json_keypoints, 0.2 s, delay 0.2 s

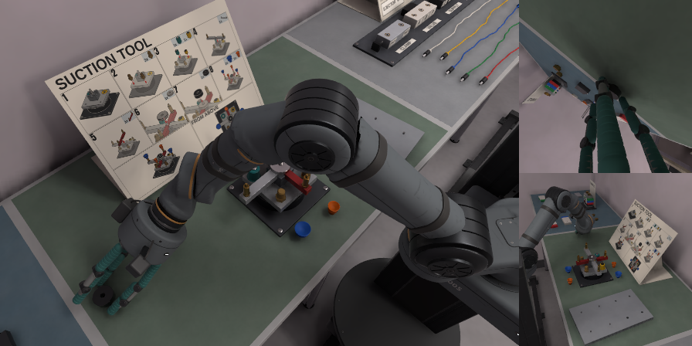R 629 -470 32, 79 -13 -60, -59 11 -80, 58. Camera 550 -136 675, -41 -41 -82, -71 70 0
{"arm": {"points": [533.9, -454.1, 103.7, 651.5, -474.4, 62.8, 605.5, -465.8, 0.5]}}

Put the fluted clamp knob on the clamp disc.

{"arm": {"points": [533.6, -454.1, 103.9, 637.3, -471.8, 44.1, 619.3, -468.4, 19.7]}}
